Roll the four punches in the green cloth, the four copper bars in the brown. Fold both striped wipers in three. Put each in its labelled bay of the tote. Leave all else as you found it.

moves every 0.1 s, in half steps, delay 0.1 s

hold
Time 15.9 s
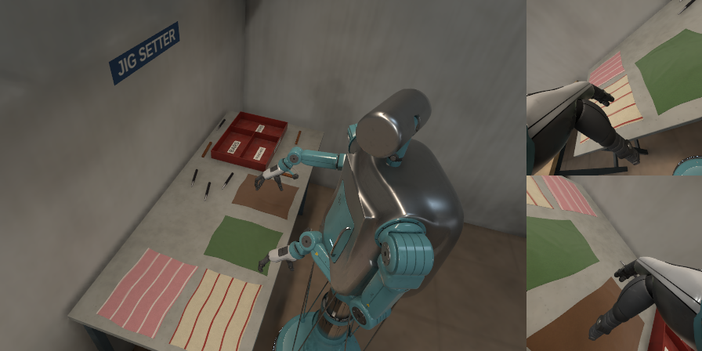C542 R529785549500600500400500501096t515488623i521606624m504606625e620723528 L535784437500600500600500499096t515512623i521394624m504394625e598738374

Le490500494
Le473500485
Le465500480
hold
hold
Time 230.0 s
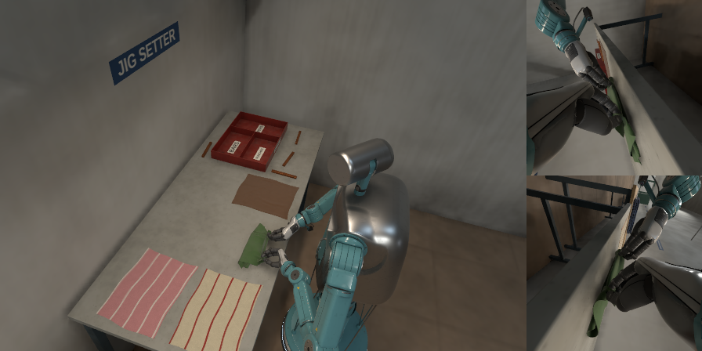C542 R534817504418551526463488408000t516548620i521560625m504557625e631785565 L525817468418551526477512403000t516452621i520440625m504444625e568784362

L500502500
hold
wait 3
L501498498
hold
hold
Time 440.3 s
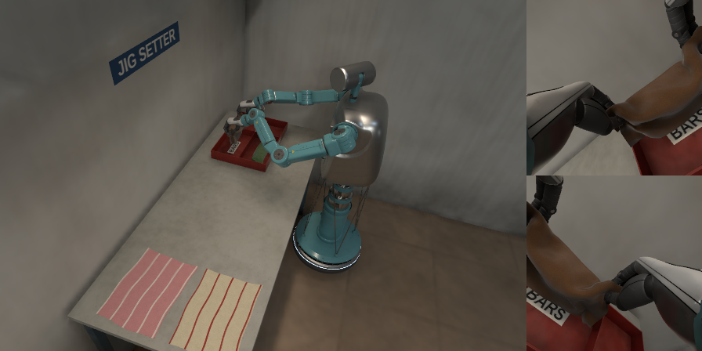C542 R489779696475597507408474529000t518543623i522558626m504552624e587754720 L475779652475596508592526471000t518456623i520441626m504447624e544760579

R489502506 L489502506
R485504508500500503500 L485506508502500501500
R484506510 L484506510
R484508512 L482506511500500503500
R484508510500500503500 L484508510
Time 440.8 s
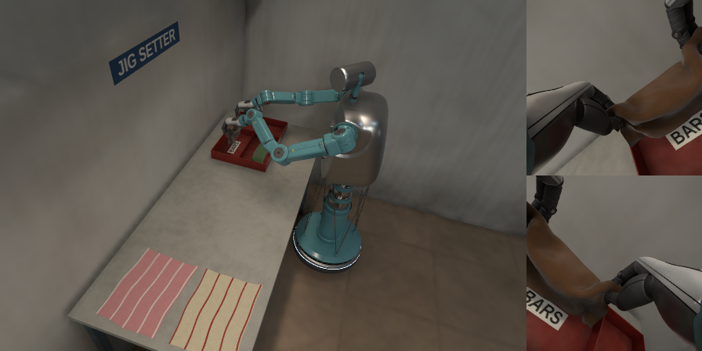C542 R486781698475596508408473529000t518543623i522558626m504552624e586754719 L472781654475596508592527471000t518456623i520441626m504447624e544759582

R484508510502500504500 L484510510
R485510508 L484510510503500503500
R485512508 L485510508
R483512507500502503500 L486512507
R485512505 L485512505500500503500
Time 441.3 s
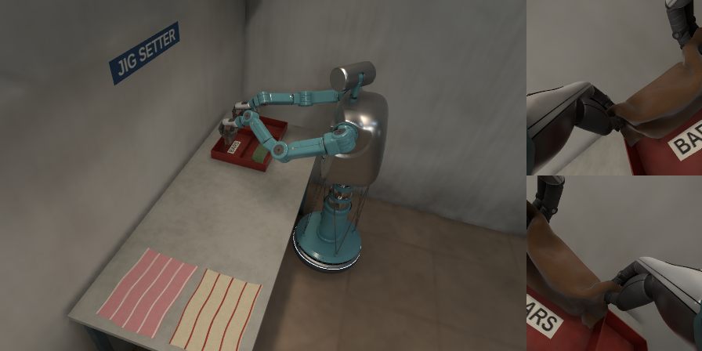C542 R481784700473596508408472529000t518543623i522558626m504552624e585754716 L467784656473596509592528471000t518456623i520441626m504447624e544758586

R485514505500500503500 L485514505
R486514507 L488514505
R488514505500500503500 L488514505500500503500
R489514504 L487516502502500504500
R489518504 L489516504
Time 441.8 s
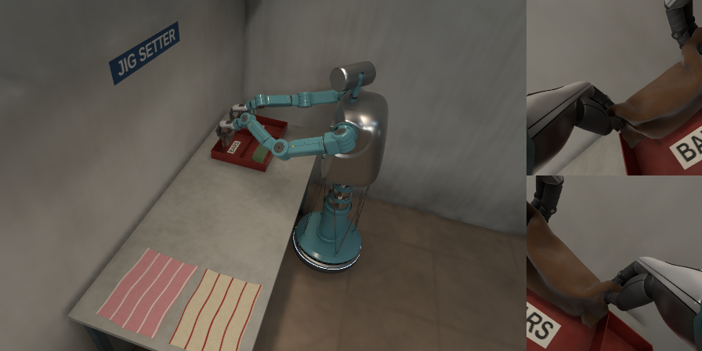C542 R477789702472596509409471529000t518543623i522558626m504552624e583754713 L463789658472596508591529471000t518456623i520441626m504447624e545757590

R489518504502500501500 L489518504
R492518503 L492518503
R496518502500500503500 L496518502
R500520500 L500518500
R504520498 L503520497
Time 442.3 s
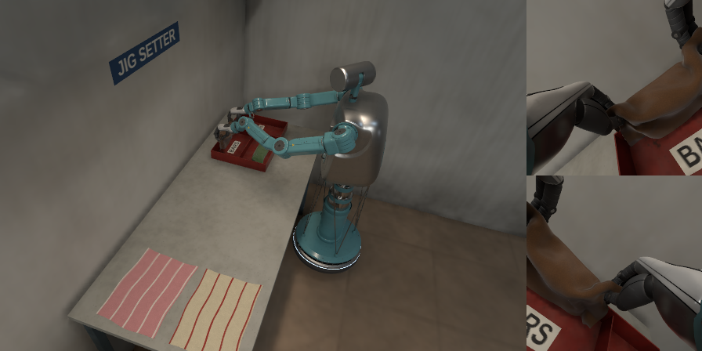C542 R474795703471595509409470529000t518543623i522558626m504552624e582754709 L460795659471595509591530471000t518456623i520441626m504447624e546757593

R508518497500500500500 L508520497
R511518496500500497500 L511518496500500497500
R514516496 L514516496
R517514496500500497500 L515514495500500497500
R520512496498500496500 L519512493500500497500
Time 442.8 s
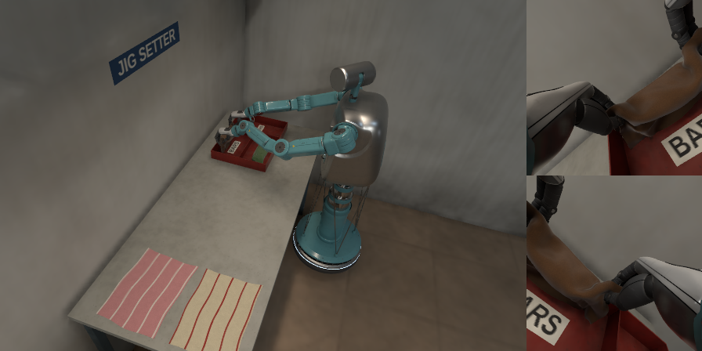C542 R476801702472596509409471529000t518543623i522558626m504552624e583757708 L462801658472596509591529471000t518456623i520441626m504447624e547759592

R519510493 L521510491498500496500
R522510493497500497500 L522508493
R522510493498500496500 L522510493498500496500
R521508494498500496500 L521508494500500494500
R519508493498500496500e506502511 L519508493500500494500
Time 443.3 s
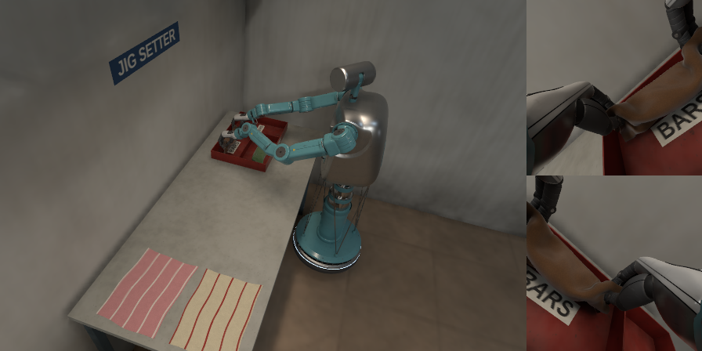C542 R481805700475597508408474530000t518543623i522558626m504552624e586761711 L467805657475597508592526471000t518456623i520441626m504447624e548764589

R515504495498500496500e505500510 L515506495498500496500
R510500498e500500506 L510502498
hold
L501496498
R501496498500500500500
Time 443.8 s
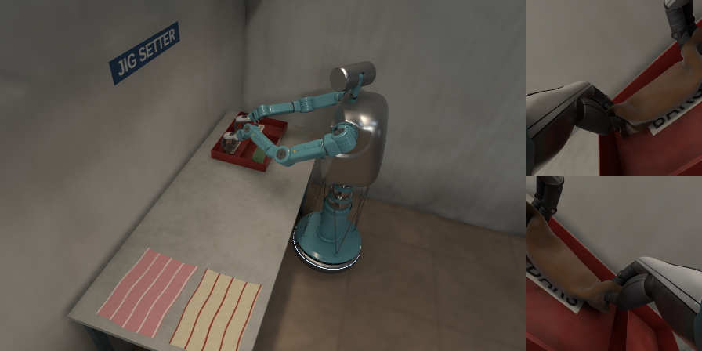C542 R484807699478597507407477530000t518543623i522558626m504552624e587762713 L470807656478597507593523471000t518456623i520441626m504447624e549765587

hold
hold
hold
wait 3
R503496500 L504496498i499527487
R506496500498500499500 L507498498501500498500
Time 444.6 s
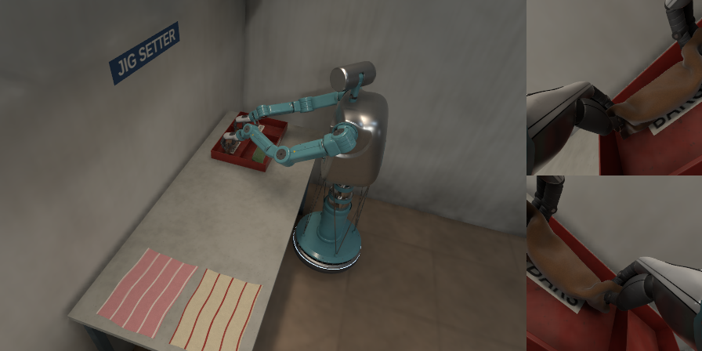C542 R484807699479597507407477530000t518543623i522558626m504552624e587761712 L470807656478597507593523471000t518456623i520441626m504447624e549765587

R508500499 L508500497500500497500
R510502498498500499500 L511502496
R511504496500500497500 L511506496498500496500
R511504496498500496500 L511508496
R511506496 L511504496500502497500
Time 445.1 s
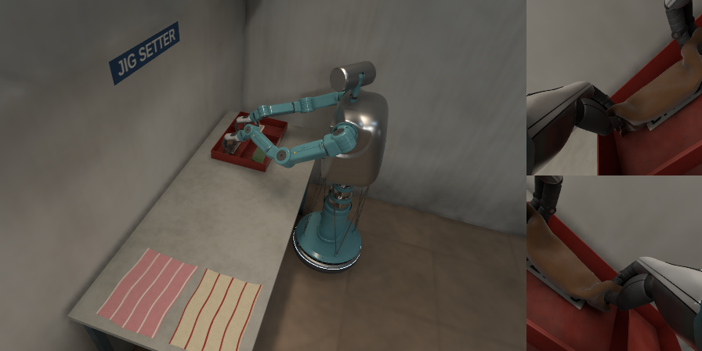C542 R486808699480598506407479530000t518543623i522558626m504552624e588762713 L472808655481598506593520470000t519456623i521441626m504447624e549767586

R513508498498500496500 L511506496500502497500e498500490
R511508499 L510506495498500496500e497498495
R510508498498500496500 L508506494
R508508499 L507508495500500497500
R507506501498500499500 L505510494501500496500
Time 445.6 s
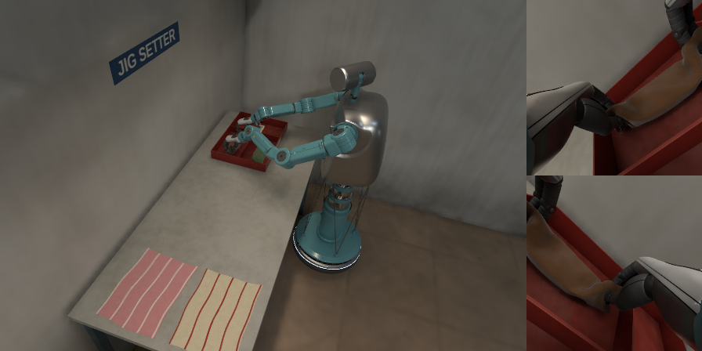C542 R489811698484599505406483530000t518543623i522558626m504552624e589763713 L475811654483598505594517470000t519456623i521441626m504447624e550767585

R506508502500500497500 L505510494
R506512502 L504512495498500496500
R504514501500500497500 L502512494
R505514504 L501512496
R503510503498500499500 L501510496
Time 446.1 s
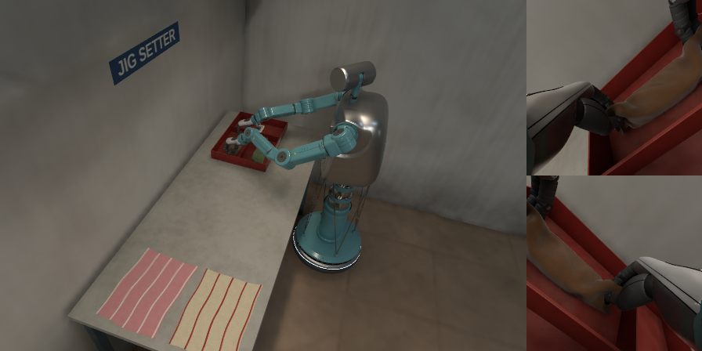C542 R490814699486599505406485530000t518543623i522558626m504552624e589764713 L476814653487599505594514470000t519456623i521441626m504447624e550768585

R503506503 L500506497
R502504501
hold
hold
hold
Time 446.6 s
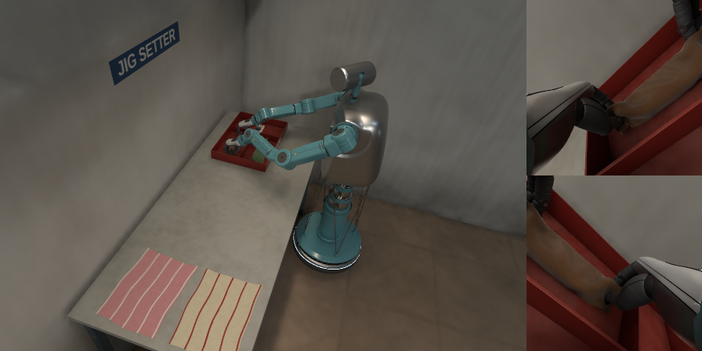C542 R491816699486599504406486530000t518543623i522558626m504552624e590765713 L476815652487599505594514470000t519456623i521441626m504447624e550768584

R500504500t502529484i497474488m500493496 L499506502498500499500t501473485i498525489m500507496
R498506499t500516493i498484493m500498498 L497508500498498499500t499487494i499516494m500502499
R497504500501498498500t498496500i499498498m500507501 L496506502t497505500i499503498m500494501
Rt498494501i499499499m500506502 Lt496509502i499501499m500494502
R497500500500500500500t497487501i499504499m500511502 L499500502t496515502i499495500m500489502
R497500500t498491501i499502500m500506501 L499498502t497511501i500497500m500495501
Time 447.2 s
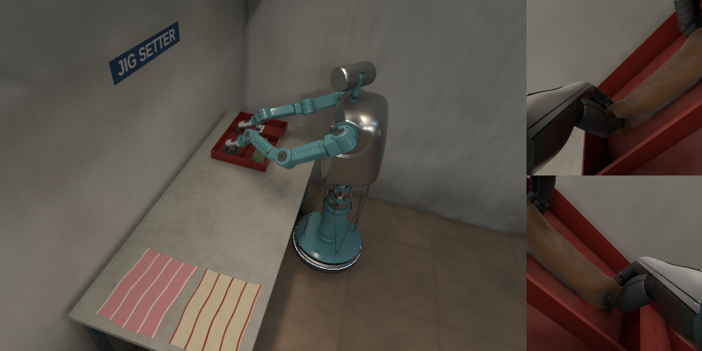C542 R490816699487599505405486530003t516539624i521558625m504556624e589765712 L475817652487599504595513470003t517460623i521442625m504443624e550768586

R497498500t499490500i500507500m500508500 L497498500t499510500i500493500m500493500
R499496502t500498500i500502500m500502500 L497498500t500501500i500498500m500499500
R497494503t500495500i500507500m500506500 L496496499t501504500i500494500m500494500
R499492504t500498500i500503500m500502500 L497492497t501501500i500497500m500497500
R499490504t500494500i500507500m500506500 L498488496t500506500i500494500m500494500
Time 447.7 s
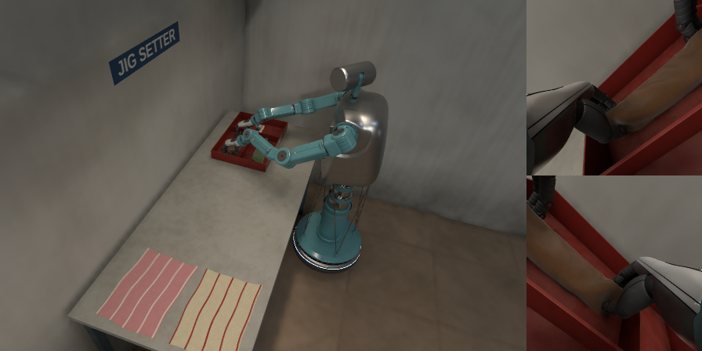C542 R490816700487599504406486530022t515528624i521565625m504565625e589764712 L474816652487599504595513470023t515472624i521435625m504435625e550767586

R502484504t500498500i500502500m500501500 L498484496t500502500i500498500m500498500
R502478504t501495500i500505500m500505500 L498478496t500505500i500495500m500495500
R500472506t501498500i500502500m500502500 L498472496t500502500i500498500m500498500
R500466506t500496500i500504500m500504500 L498466496t500504500i500496500m500496500
R502462504t500497500 L498462496m500498500
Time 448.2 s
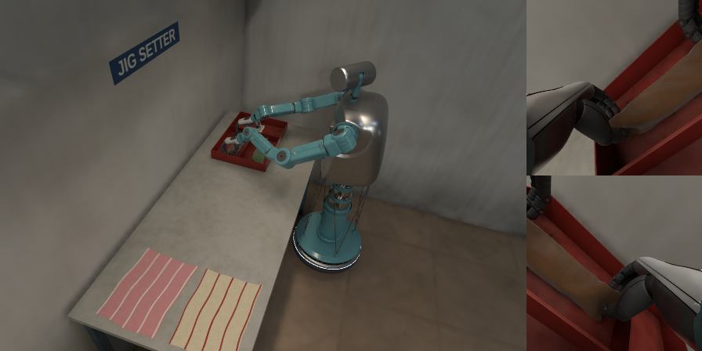C542 R490811701487599504406486530034t515523624i521572625m504572625e589763714 L474812651487599504595513470035t515478624i521428625m504428625e549767585

R504458501 L500456497
R504454501 L504454498
R507452498e499480520 L508454497
R512454495 L512454495
R518462494 L515460495e492490482
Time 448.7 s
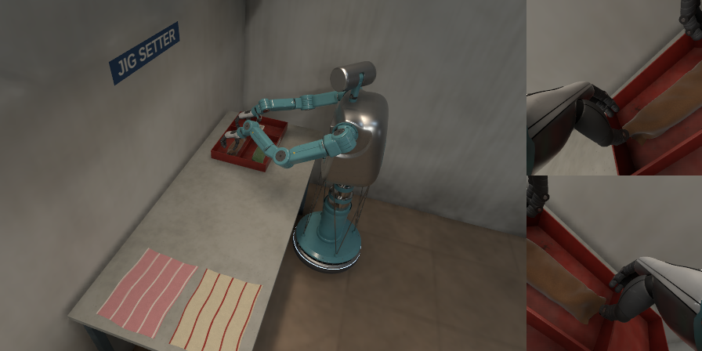C542 R491800701487599504406486530039t515520624i521574625m504574625e589760718 L475800651487599504595514470040t515480624i521426625m504426625e547764582

R519470493 L518470494
R512482495 L514484496
R504494498
L500500500
hold
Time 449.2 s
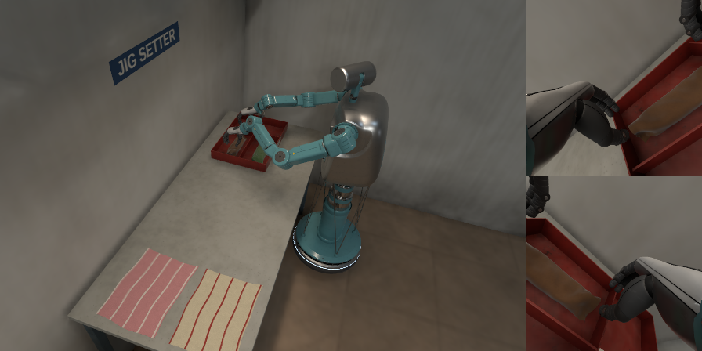C542 R494794700487599504406486530039t515520624i521574625m504574625e590758721 L478794649487599504595514470040t515480624i521426625m504426625e546763579

hold
hold
hold
R500502500
L499502502
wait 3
R502500501 L510500501500502500500
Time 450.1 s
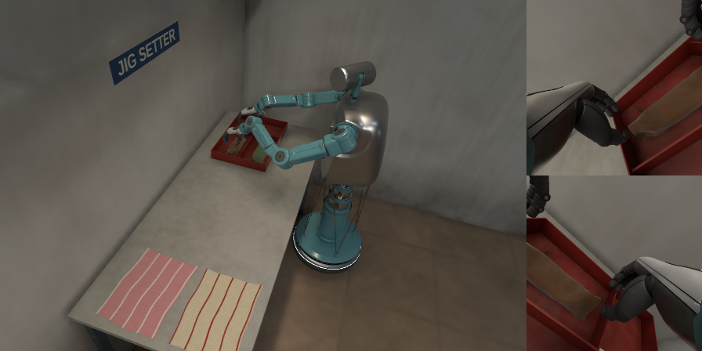C542 R494794700487599504406486530039t515520624i521574625m504574625e590758721 L478794650487599504595513470040t515480624i521426625m504426625e546763579

R507500504498502499500t500499500i500501500m500501500 L521498500t500501500m500499500
R518500507 L540500500500504497500
R525500511500504497500 L555500500500508497500i500499500
R526500512500504497500t500499500 L564500503498510496500t500501500
R528500511498504496500t500499500i500501500m500501500 L565500504498508496500t500501500i500499500m500499500
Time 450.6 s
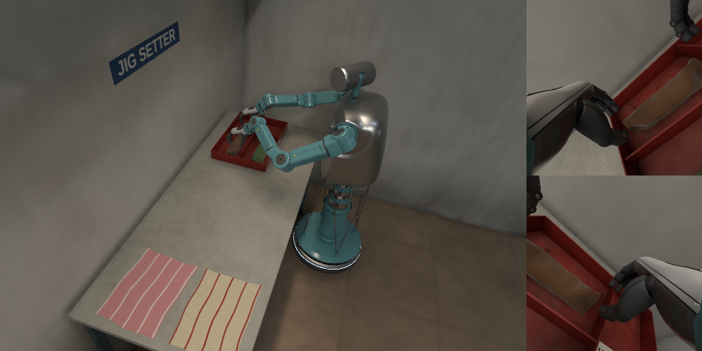C542 R497794701488599504406487532041t515519624i521575625m504575625e592759723 L485794650488599504594513467041t515481624i521426625m504425625e547766576

R528502511498504496500 L566500507498508496500i500499500
R529502509498504496500t500499500m500501500 L566500507500510497500t500501500i500499500m500499500
R527500508500504497500t500499500 L564500508500510497500
R529500506500506497500t500498500i500501500m500501500 L564500508498510496500t500502500i500499500m500499500
R529502504498506496500 L565500511497510497500e505508497
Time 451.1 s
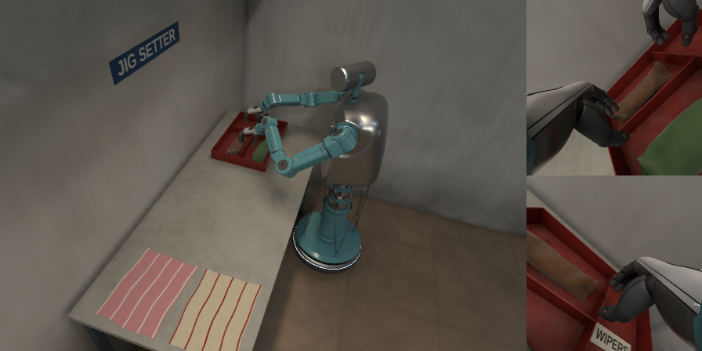C542 R505794704491600503407490535043t515518624i521576625m504576626e596761728 L503794651491599505591510459043t515482624i521424625m504424626e551771572

R527502502498506496500i500501500m500501500 L565500511497510497500i500499500m500499500
R526502501 L565500511498510496500
R527502500500504497500i500501500 L563500513498512496500i500499500
R528502498498506496500 L563500515498512496500
R528502495497506497500t500499500m500501500 L563502515498512496500t501501500m500499500
